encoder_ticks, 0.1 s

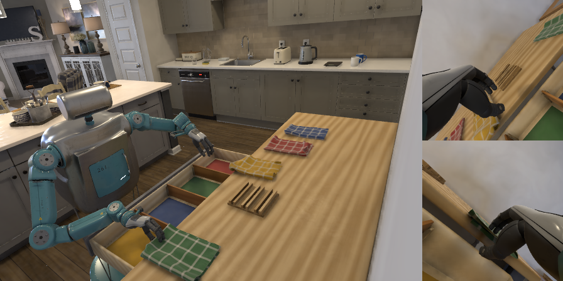R joints 36 31 -53 111 -37 -59 74, 599 -140 858, 72 -1 -70, 70 0 72, 44, tips 15 16 124, 21 74 125, 4 75 125. L joints 33 61 -9 133 43 -71 31, 525 302 993, 39 0 -92, -90 20 -38, 36, tips 15 -22 124, 21 -72 125, 4 -72 125. Torso joints 235. Base. Camera 1274 -601 1616, -56 71 -43, 81 57 -11
2457,2400,1446,3308,1629,1376,2892,44,15,16,124,21,74,125,4,75,125,2428,2739,1941,3558,2536,1243,2405,36,15,-22,124,21,-72,125,4,-72,125,235,0,0,2048

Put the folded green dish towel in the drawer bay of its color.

2460,2398,1447,3310,1633,1374,2887,36,15,20,124,21,70,125,4,70,125,2428,2739,1941,3558,2536,1243,2405,36,15,-21,124,22,-72,125,4,-72,125,235,0,0,2048
